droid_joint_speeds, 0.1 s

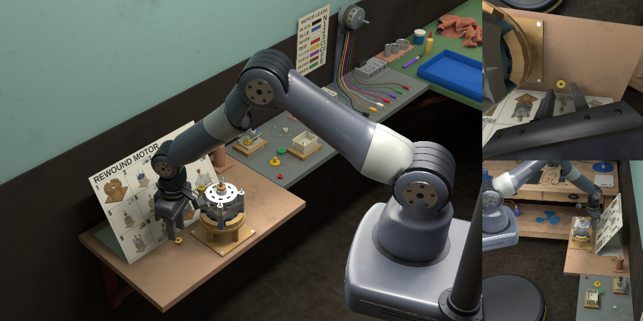R joints -1 68 65 0 46 3, 614 14 51, 1 0 -100, 3 100 0, 33. Torso joints 496. Base. Camera 54 1064 1189, 27 -74 -62, -94 -34 -1

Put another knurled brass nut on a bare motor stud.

[0.01, 0.02, 0.01, -0.01, -0.02, -0.08, 0.70, 0.000, 0.000, 0.000, 0.00]
